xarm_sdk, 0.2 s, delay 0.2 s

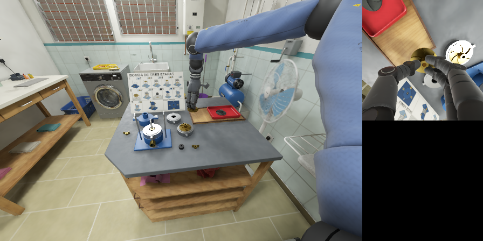R 821 -242 121, 1 0 -100, -78 63 -1, 9, tips 0 -16 176, 15 15 178, -15 15 178. Base. Head -12 36. Camera 143 -22 506, 79 -16 -59, -20 -98 0
arm.set_servo_cartesian([821.4, -242.1, 120.8, -179.5, 0.7, -129.0])
arm.set_gripper_position(49)
arm.move_thumb(0.0, -16.0, 176.0)
arm.move_index(15.2, 15.0, 177.5)
arm.move_middle(-15.2, 15.3, 177.7)
base.move(0.0, 0.0, 0.0)
head.move(-11.5, 35.5)

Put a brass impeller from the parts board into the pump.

arm.set_servo_cartesian([779.9, -166.2, 166.8, -180.0, 0.6, -129.0])
arm.set_gripper_position(0)
arm.move_thumb(0.0, -7.8, 172.6)
arm.move_index(15.2, 9.4, 175.3)
arm.move_middle(-15.2, 8.6, 175.1)
head.move(-11.4, 35.5)
